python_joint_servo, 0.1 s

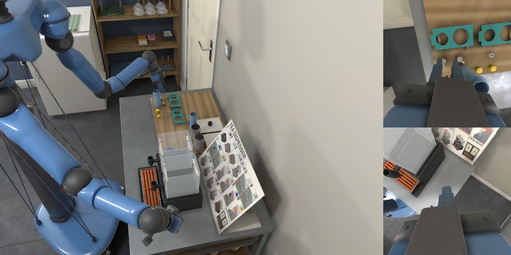R joints 23 45 60 35 -101 -80, 684 -333 200, 24 52 -82, 91 -42 0, 0. L joints 51 16 94 14 -97 -44, 436 565 98, 32 1 -95, 6 -100 1, 24. Torso joints 710. Base. Camera 785 -861 1194, -8 71 -70, 99 14 3
right.servo_j([0.400, 0.778, 1.039, 0.619, -1.754, -1.401])
right.gripper.move(0.000)
left.servo_j([0.883, 0.282, 1.637, 0.245, -1.690, -0.766])
left.gripper.move(0.024)
torso.move(0.710)
base.move(0.000, 0.000, 0.000)

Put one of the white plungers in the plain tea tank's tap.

right.servo_j([0.400, 0.779, 1.036, 0.619, -1.753, -1.402])
left.servo_j([0.906, 0.277, 1.623, 0.241, -1.684, -0.811])
